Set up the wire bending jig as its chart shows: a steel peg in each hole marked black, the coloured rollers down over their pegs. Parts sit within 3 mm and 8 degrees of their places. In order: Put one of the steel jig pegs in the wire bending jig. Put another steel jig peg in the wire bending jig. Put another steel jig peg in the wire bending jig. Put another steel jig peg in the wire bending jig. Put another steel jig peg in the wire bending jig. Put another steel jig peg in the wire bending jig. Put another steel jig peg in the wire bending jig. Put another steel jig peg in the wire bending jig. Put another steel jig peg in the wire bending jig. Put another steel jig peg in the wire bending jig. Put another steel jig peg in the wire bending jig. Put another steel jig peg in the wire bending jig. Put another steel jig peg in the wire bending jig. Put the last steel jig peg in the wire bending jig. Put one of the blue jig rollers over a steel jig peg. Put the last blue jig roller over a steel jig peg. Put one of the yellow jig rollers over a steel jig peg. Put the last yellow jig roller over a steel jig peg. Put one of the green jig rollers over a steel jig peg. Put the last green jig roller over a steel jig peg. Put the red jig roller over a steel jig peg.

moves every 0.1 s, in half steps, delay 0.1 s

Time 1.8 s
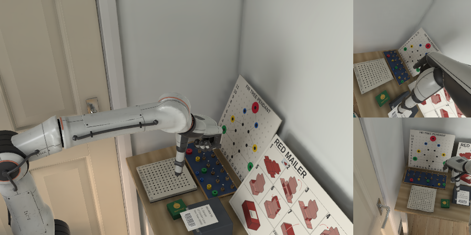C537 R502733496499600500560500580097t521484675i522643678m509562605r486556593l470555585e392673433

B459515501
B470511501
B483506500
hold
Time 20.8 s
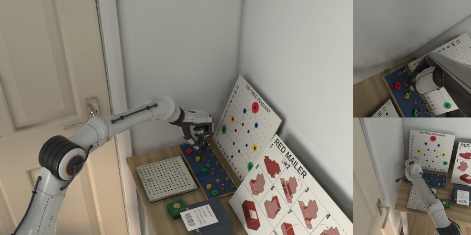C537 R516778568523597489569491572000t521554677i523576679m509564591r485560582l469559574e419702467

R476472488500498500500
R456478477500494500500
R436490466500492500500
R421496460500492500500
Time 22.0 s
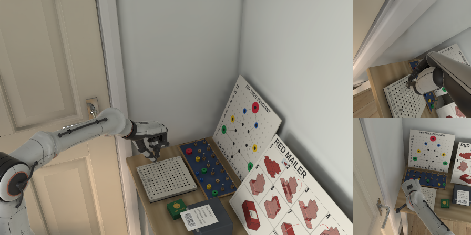C537 R471776545526596494556490582000t521554677i523576679m509564591r485560582l469559574e392687433

R478520489
R492516498
R500506500500500502500
hold
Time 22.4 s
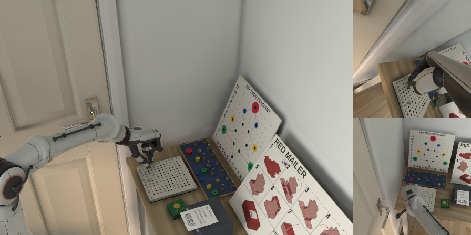C537 R469779544525597493556492583000t521554677i523576679m509564591r485560582l469559574e391687432

R500498498
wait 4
R500500500
R502504500
R504506501
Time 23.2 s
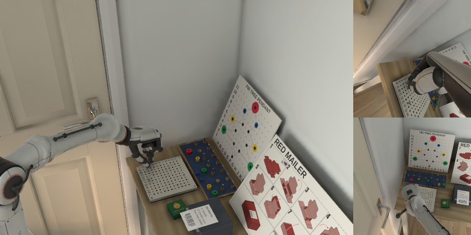C537 R469780544525597493556492583000t521554677i523576679m509564591r485560582l469559574e392687432

R504506499
R504504499
R502504499
R500504500
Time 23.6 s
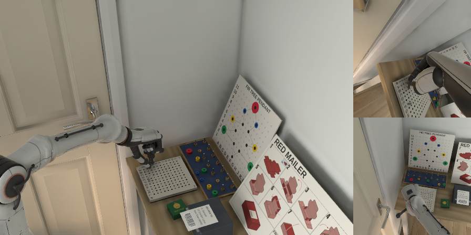C537 R470781544525597493556492583000t521554677i523576679m509564591r485560582l469559574e392687433

R499504498
R499504498
hold
R500502498
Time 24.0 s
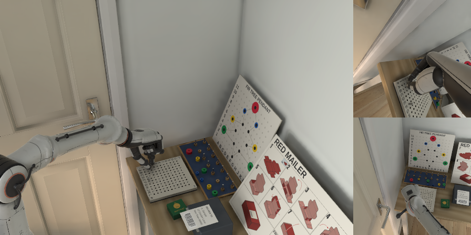C537 R470782544525597493556492583000t521554677i523576679m509564591r485560582l469559574e392687433

hold
hold
hold
R498500500t501503499i501496499
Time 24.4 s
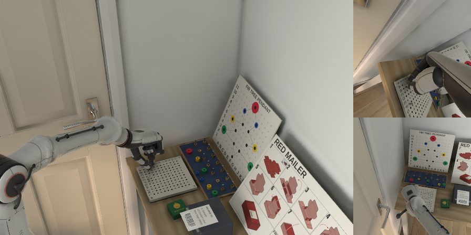C537 R470782544525597493556492583000t521554677i523576679m509564591r485560582l469559574e392687434

Rt499500500i500499500
R500500498t500499500i500501500
R500498498t500498500i500502500
R500490498i500502500
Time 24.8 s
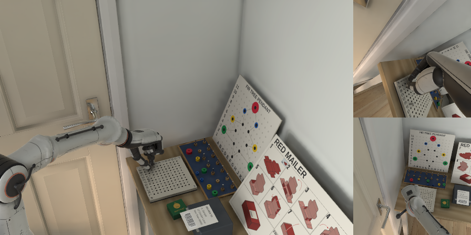C537 R470783544525597493556492583000t521553677i523577679m509564591r485560582l469559574e392687434

R500482498t500497500i499503500
R500474498t500495500i499507500m500500503r500498503l501498503
R502470500t500499500i499503500m500496506r501496505l501497504
R516472504500498500500t500499500i499504500m500497507r500498509l500499503
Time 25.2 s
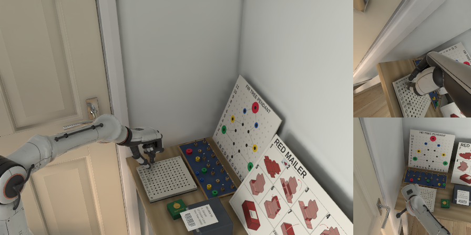C537 R470778544525597493556491583003t521549677i522582679m509563594r486557585l470557577e392687432

R534476506500496500500m500500503l500499502
R557486512500494500500m500500503r500501505l500500502
R574494516500492500500m500500503r500500503l501500502
R586500519500492500500m500500503r500500503l501500502
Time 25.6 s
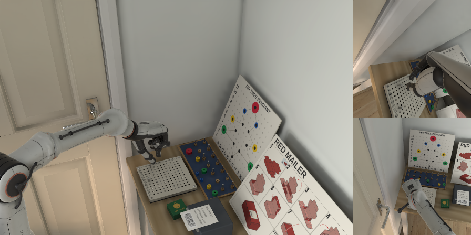C537 R479774547525597494553492585002t521549677i522584679m509561599r486557591l469556579e396688438

R589500522502492499500m500500503l501500502
R591498522502492499500m500500503l500500502
R590498520502492499500m499500503l500500503
R590498520502492499500m499501503
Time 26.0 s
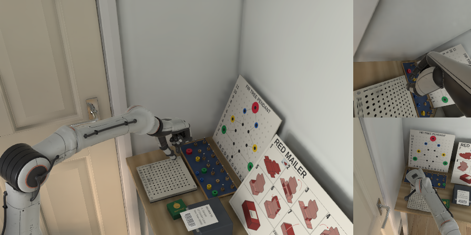C537 R499775552524597495547493588002t521549677i522584679m509561603r486557594l470556582e408692449

R590498520502492499500
R576500516503492497500l501500501
R557502512503494497500
R535504507
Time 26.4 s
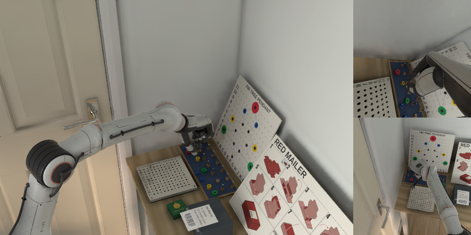C537 R516775556525597497541493591003t521549677i522584679m508562605r486557594l470556584e419697456

R520508503500498498500
hold
hold
R498498500
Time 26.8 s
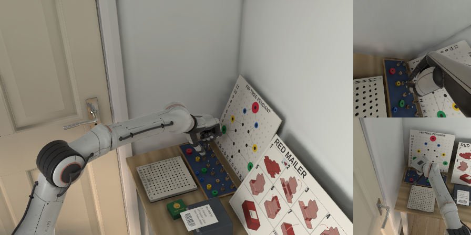C537 R521776557525597497540492591003t521549677i522584679m508562605r486557594l470556584e421699457

hold
hold
hold
R498508500
